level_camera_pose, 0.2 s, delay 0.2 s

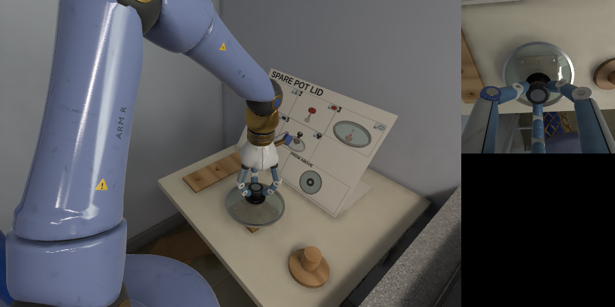R 63 482 493, -1 100 0, 8 0 -100, 33, tips 0 -25 146, 21 12 146, -22 12 146. Base. Camera 1398, 0 60 80, 100 0 0
R516620373499600500508500400033t500500500i500500500m500500500 B500500500

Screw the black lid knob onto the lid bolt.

R516621374500600500432500426018t500513494i483491491m517490492
